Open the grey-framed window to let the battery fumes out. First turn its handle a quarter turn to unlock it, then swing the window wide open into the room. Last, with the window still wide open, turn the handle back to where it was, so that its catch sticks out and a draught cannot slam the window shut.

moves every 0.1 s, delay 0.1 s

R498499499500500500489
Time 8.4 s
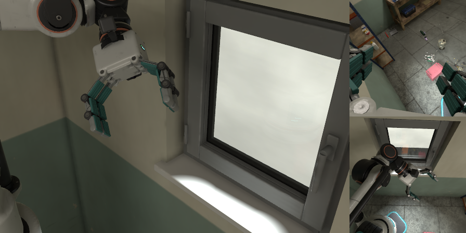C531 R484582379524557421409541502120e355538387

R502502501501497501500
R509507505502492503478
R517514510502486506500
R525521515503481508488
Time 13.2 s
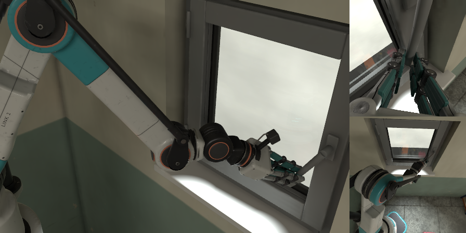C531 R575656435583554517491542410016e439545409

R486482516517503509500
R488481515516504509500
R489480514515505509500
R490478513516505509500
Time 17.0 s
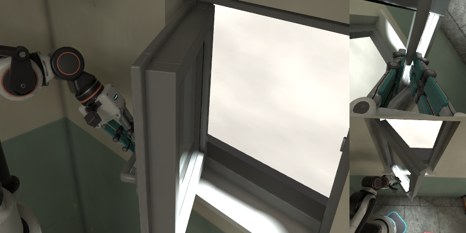C531 R475630433558581499421557522016e343547368

R460503521510508502500
R464503521509507501500
R469502520509506501500
R476502516508504501500
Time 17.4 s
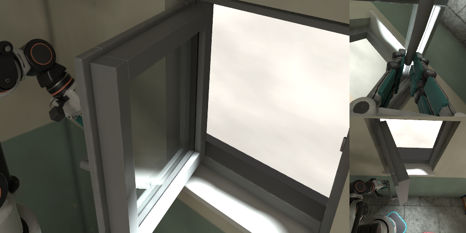C531 R458630442558581501425553539016e349554348

R483502513506503501500
R489507508501500501500
R495514504495497502500
R497522500490494504500
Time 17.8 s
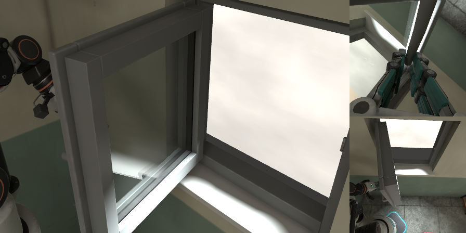C531 R450630448558581503427551546016e359554342

R496527498487492506500
R494528495485491506500
R493527493484491507500
R492526491485491508500
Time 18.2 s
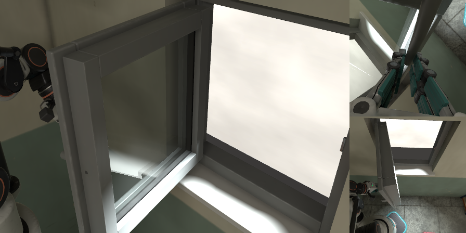C531 R448640447553584491420553529016e365546352

R491524490485490508500
R489523488485490509500
R488522486486490510500
R488520484487490511500
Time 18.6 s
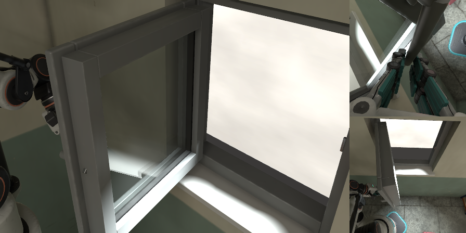C531 R445649443546586477413548505016e372539364

R487518483487490512500
R487516482487490512500
R486514481487490512500
R485512480488491513500
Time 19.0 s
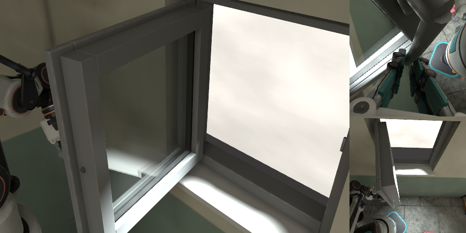C531 R440655437537586465407533484016e376536372

R484510479489491515500
R484508478490492514500
R485506480491493513500
R488504482493495511500
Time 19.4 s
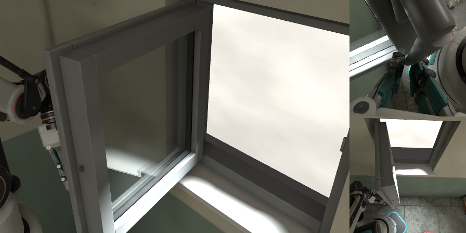C531 R435658431526585454406511467016e377534377

R490503485495497509500
R492502488497498506500
hold
hold
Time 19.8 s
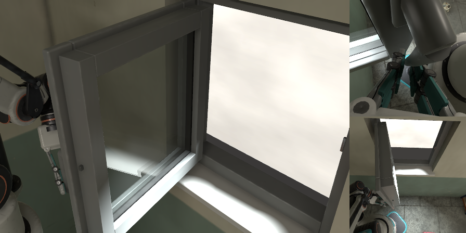C531 R432659428521584450408499461016e377534377

R494501493
R496500495499501504518
R497500496
R497500496498501503500
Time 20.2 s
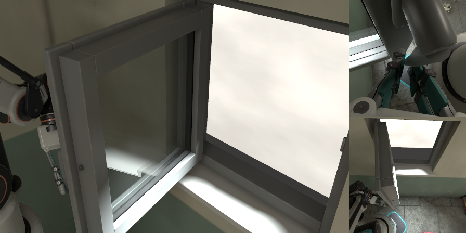C531 R432659428520584450408499460016e377534378

hold
R500498502
R497491506501501501500
R493482511
